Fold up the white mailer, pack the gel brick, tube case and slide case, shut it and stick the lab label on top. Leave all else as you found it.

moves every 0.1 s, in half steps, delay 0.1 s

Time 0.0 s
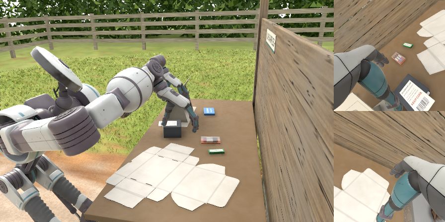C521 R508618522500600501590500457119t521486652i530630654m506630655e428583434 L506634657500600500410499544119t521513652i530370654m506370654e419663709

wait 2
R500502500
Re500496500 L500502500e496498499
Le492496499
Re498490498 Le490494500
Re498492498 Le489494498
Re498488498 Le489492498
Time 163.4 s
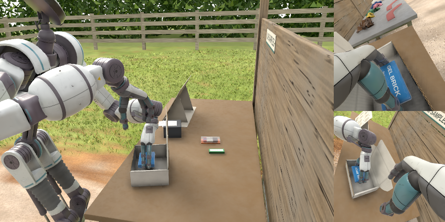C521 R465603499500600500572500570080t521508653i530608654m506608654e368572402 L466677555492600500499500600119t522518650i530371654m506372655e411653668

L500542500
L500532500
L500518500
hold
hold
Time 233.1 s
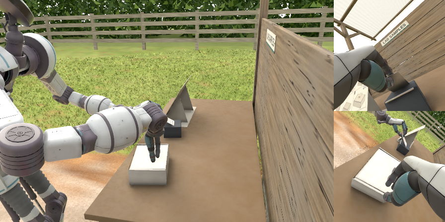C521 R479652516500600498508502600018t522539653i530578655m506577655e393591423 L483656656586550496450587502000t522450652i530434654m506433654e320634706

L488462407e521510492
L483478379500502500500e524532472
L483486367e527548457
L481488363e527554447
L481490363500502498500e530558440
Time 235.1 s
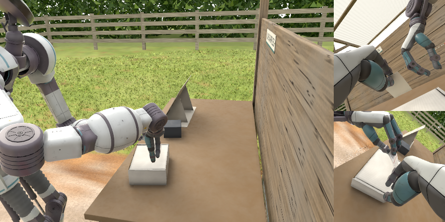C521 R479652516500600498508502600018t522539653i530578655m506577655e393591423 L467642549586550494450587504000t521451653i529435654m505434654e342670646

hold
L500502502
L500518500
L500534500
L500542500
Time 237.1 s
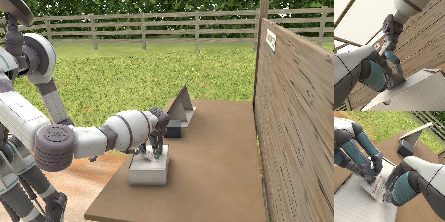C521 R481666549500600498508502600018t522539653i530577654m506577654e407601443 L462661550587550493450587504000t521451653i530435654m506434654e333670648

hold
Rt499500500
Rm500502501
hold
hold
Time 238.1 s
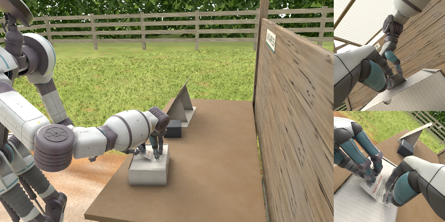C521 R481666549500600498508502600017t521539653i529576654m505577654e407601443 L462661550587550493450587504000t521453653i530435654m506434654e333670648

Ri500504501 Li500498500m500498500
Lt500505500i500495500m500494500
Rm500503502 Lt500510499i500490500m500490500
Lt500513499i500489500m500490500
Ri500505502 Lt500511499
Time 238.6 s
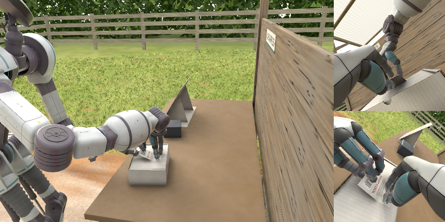C521 R481666549500600498508502600018t521539653i530576654m506577654e407601443 L462661550587550493450587504011t521459653i530429654m506428654e333670648

hold
Lt500503500
L498498500t500501500m500499500
Ri500506501 L494496501t500499500
Rm500504502 L490494500t500497500
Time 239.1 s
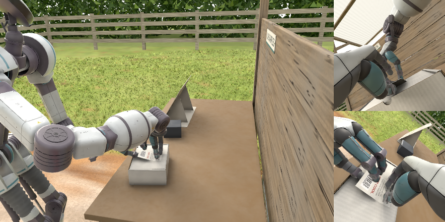C521 R481666549500600499508501600017t521539653i530576655m506577654e407601443 L462661550587549493451587504029t522471653i530421654m506421654e333670648

Ri500507501 L486494500t500496500
L482492499t500496500
Rm500504502 L476494500t500495500
L472494501
L470496501t500496499
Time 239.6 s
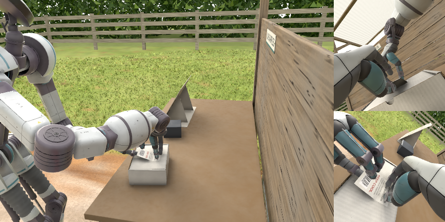C521 R481666549500600499508501600018t522539653i530578655m506577654e407601443 L459660550587549493451587504027t521468654i530421654m506421654e331670648

Ri500504501 L470496501t500496499e482496511
L465498500
Ri500503501 L474498502t501497499
L486500500t501499500
Rt501500500i500502501
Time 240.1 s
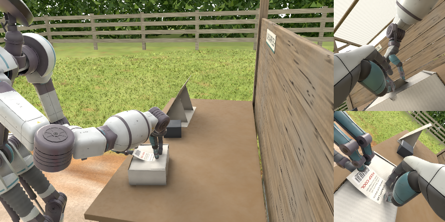C521 R481666549500600499508501600019t521539653i530579655m506578655e406601443 L451659551587550493451587504022t521463653i530421654m506421654e326670651

hold
Rm499503501
Ri500502501
hold
Ri500502501m500502501
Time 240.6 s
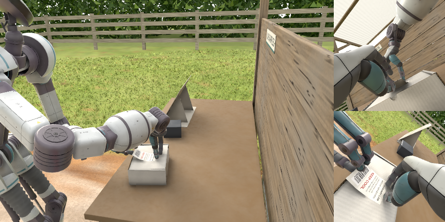C521 R481666549500600500508500600019t521539653i530578655m505578655e406601443 L451659551587550493451587504022t521463653i530421654m506421654e326670651

Ri500501501 L504504499
hold
hold
hold
R499506494t500497500i500505500m500505500 L500492526t500504500i500495500m500496500
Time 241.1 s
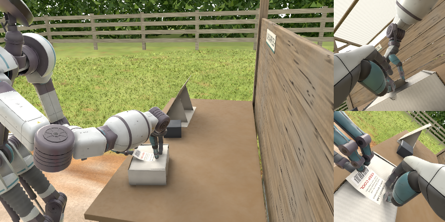C521 R481666549500600500508500600019t521539653i530577655m506578655e406601443 L452660551587550493451587504022t521463653i530421654m506421654e326670651

R497492494t500493500i500510500m500509500 L497484555t500508500i500492500m500492500
R482486499t500492500i500512500m500511500 L495478588t500510500i500490500m500490500e485470582
R464482504t500494500i500507500m500505500e493484481 L493474605t500511500i500489500m500489500e484458598
R454496504i500501500m500500499 L498480618t500511500i500489500m500489500e484448608
R456510501i500497500 L502488621t500512500i500489500m500489500e482442607
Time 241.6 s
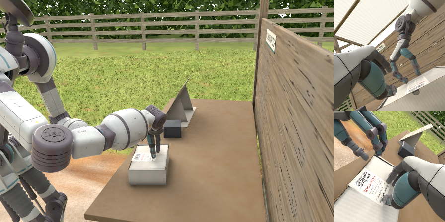C521 R477664549500600498508502600038t521531653i530589655m505589655e406600440 L451655568586550493450587504047t521475653i530408654m506408654e324664665

R470526501m500498500 L509494622t500512500i500489500m500489500e481438605
R488530500 L510496620t500511500i500489500m500489500e482434598
R500522500 L511494610t500511500i500489500m500489500e484436586
R502518498 L508498594t500511500i500490500m500489500e486442571
L506500570t500511500i500490500m500490500e490456550
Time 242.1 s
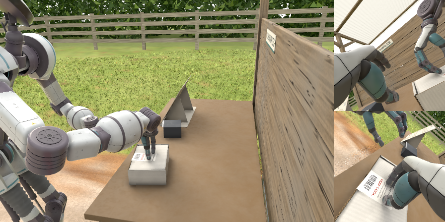C521 R472667550500600499508501600035t521530653i530585655m506585654e403601438 L453653598586550493450587504083t521493653i530390654m506390654e320648691

R501516496m500502500 L506500548
R501504496i500502500 L506500523
R497490496 L503502508
R484482499m501501501
R466480502
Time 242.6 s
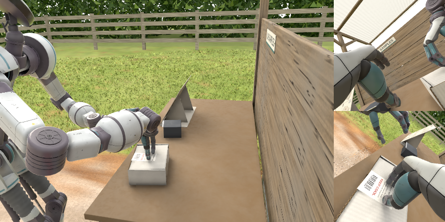C521 R472666549499600498508502600036t521530653i530587655m506587654e403601438 L454653606586550493450587504100t521503653i530382654m506382654e318641699

R454496504m500499500
R454512504
R472524503
R490526500i500499500
R500520500
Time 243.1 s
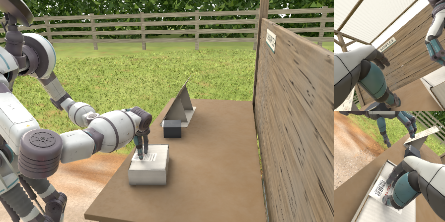C521 R463667550500600498508502600036t521530653i530587655m506586654e399601434 L454652606587550493450587504100t521503653i530382654m506382654e318641699

R500516498
R500516498
Ri500501501m500501500
Ri500502501
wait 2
R501516496498500500500i500503501
R503516495500500500500
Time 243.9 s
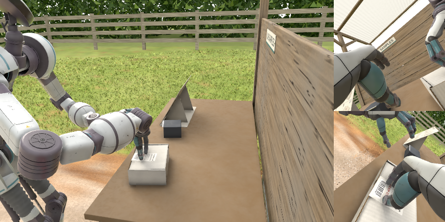C521 R463667551500600499508501600035t521530653i530585654m506586654e399602434 L453653606586550493450587504100t521503653i530382654m506382654e318641699

R507516495i500504501
R511516496e505498503
R516516497i499504501e507496505
R520516497t499499500
R520514497
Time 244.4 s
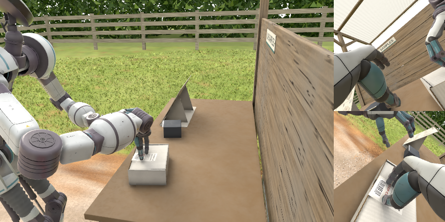C521 R464667550499600500508500600035t523530653i530586655m506586654e400601434 L453652606587550493451587504100t521503653i530382654m506382654e318641699

R518514497t497498500
R515514495
R513514496t496499500m500500501
Rt496499500
Ri499502500
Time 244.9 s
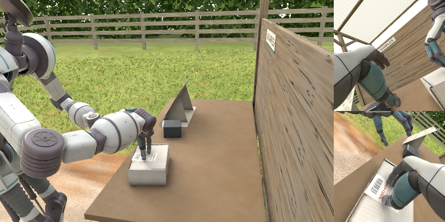C521 R467667550499600500508500600037t523530653i530587655m506586654e401601436 L453652606587550493450587504100t521503653i530382654m506382654e318641699

R506516497
Ri499501500
hold
R506510497t499503500i500496500m500497500
R506500497t500504500i501494500m500495500
R496492499498504498500t500505500
R478482504496512499500t500504500i500493500m500495500
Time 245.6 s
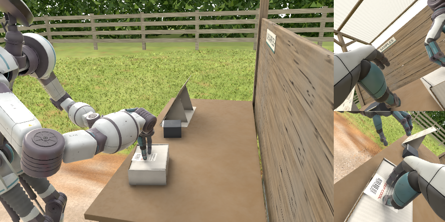C521 R468667550500600500508500600032t521532653i530585655m506583654e401601436 L453653606586550493450587504100t521503653i530382654m506382654e318641699

R461480507496514501500t500504500i500495500m500496500
R448488507t500503500i500496500
R452504506t501500500m499500500
R468516505500500500500t501504499i500496499m500498500
R484522503t500501500i500499500m500499500
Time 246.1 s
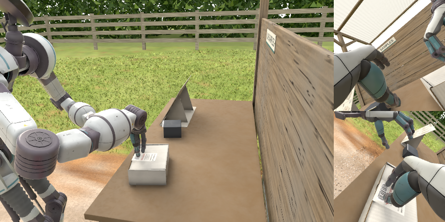C521 R459664551500600498515502599021t521537653i530578655m506578654e398600432 L453652606587550493451587504100t521503653i530382654m506382654e318641699

R494526501i500499500e496504501
R498520500t500504499i500497499m500499499
R500518498t500501500i500503500m500501500
Ri500504501
Ri500505502
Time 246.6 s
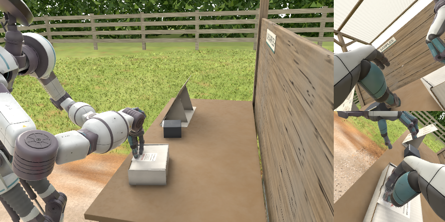C521 R457667552500600499515501599015t522540652i530573653m506576654e397601432 L453652606587550493450587504100t521503653i530382654m506382654e318641699

Rt499498501i500506502
hold
Rt499498501i500507502
Rt499497501i500507502
Rt499496501i500508502
hold
R504518497i500509503
R510516496t499495501
R515516495i501510503
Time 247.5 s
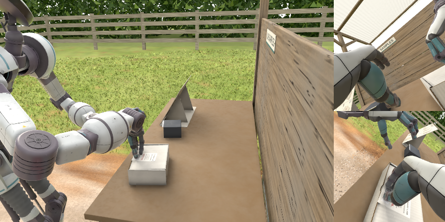C521 R457667552499600498515502599015t522541653i530574654m506578654e397601432 L453652606587550493450587504100t521503653i530382654m506382654e318641699

R523518494t499496501
R525518494i500508501
R529518493
R529518493t496497500i499504501
R529516493
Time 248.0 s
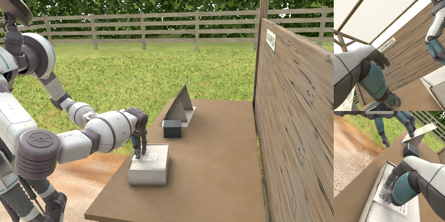C521 R461667551499600498515502599022t523537654i531581655m506578654e398601433 L453652606587550493451587504100t521503653i530382654m506382654e318641699

R531516493t499501500i499502501
R531516493t501503499i499502500
R529516493i499501500
R529514493i499501500
R531514493i499500501
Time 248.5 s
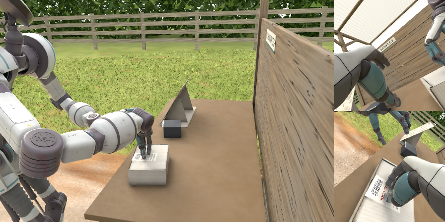C521 R467667550499600499515501599020t521538653i530580655m506577654e400601435 L453652606587550493450587504100t521503653i530382654m506382654e318641699

R531514493
R527514493i499500501
R525514494e512496508
R521516494
R517516493
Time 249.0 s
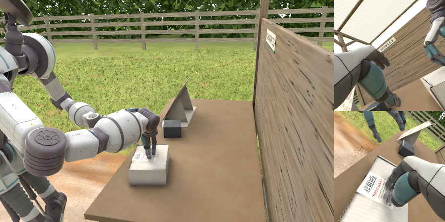C521 R473667550499600499515501599018t521539653i530576655m506577654e402601438 L453652606587550493450587504100t521503653i530382654m506382654e318641699

R511516494
R509516494i500504500
hold
Ri500504501m500500501
Ri500504501
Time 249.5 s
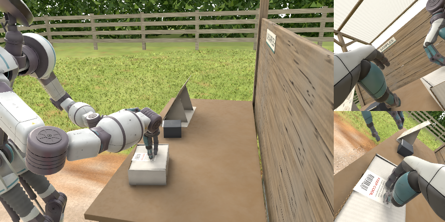C521 R475667549499600499515501599018t522539653i530577654m506577654e403601438 L453652606587550493451587504100t521503653i530382654m506382654e318641699

Rt500500501
hold
R503498495t500495500i500509501m500506501
R501468494t500489500i499513501m499511501
R488446476t500487500i499517500m499515500
R465440439t500489500i500509500m500511500
R439460405t500490500i501506500m501509500e433464414
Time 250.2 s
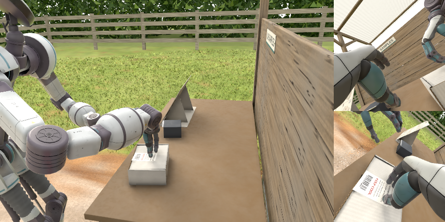C521 R475661547500600498515502599039t522530653i529590655m505587655e403598436 L454653606586550493450587504100t521503653i530382654m506382654e318641699

R430476386t500490500i501505500m501508500e415464405
R427486381t500489500i500508500m500509500e405466407
R427492381t500489500i500510500m500510500e398468412
R432494388t500489500i500511500m500510500e399466422
R438492397t500489500i500511500m500511500
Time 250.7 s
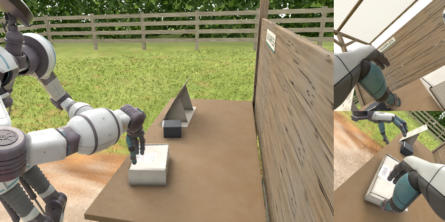C521 R458654521501600498515502599068t521514653i530602655m506602655e381589414 L454653606586550493450587504100t521503653i530382654m506382654e318641699

R447494416t500489500i500510500m500511500
R461496438t500491500i500508500m500509500
R478498463
R493500483
R499502496
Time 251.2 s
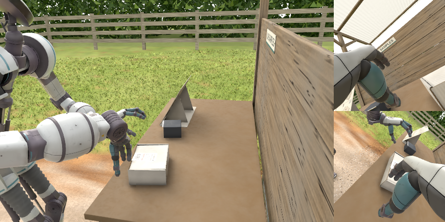C521 R446652502500600498515502599099t521498653i530617655m506617655e363583402 L453652606587550493451587504100t521503653i530382654m506382654e318641699

hold
L500500500
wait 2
L498500500
hold
L498500500
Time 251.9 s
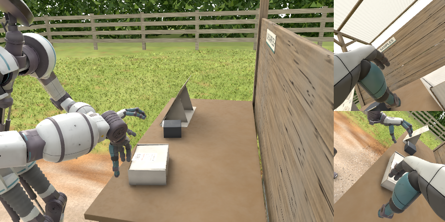C521 R446653501500600498515502599100t521498653i530618655m506618655e363583402 L454652606586550493450587504100t521503653i530382654m506382654e318641699

hold
hold
hold
hold
hold
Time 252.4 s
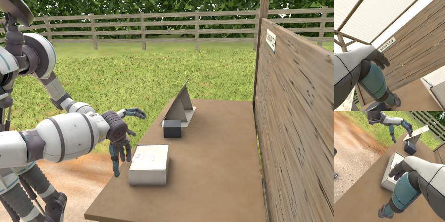C521 R446653501500600498515502599100t521498653i530618655m506618655e363583402 L453652606586550493450587504100t521503653i530382654m506382654e318641699

hold
hold
hold
hold
hold
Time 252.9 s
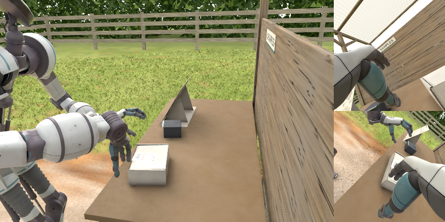C521 R446653501500600498515502599100t521498653i530618655m506618655e363583402 L453652606586550493450587504100t521503653i530382654m506382654e318641699

done
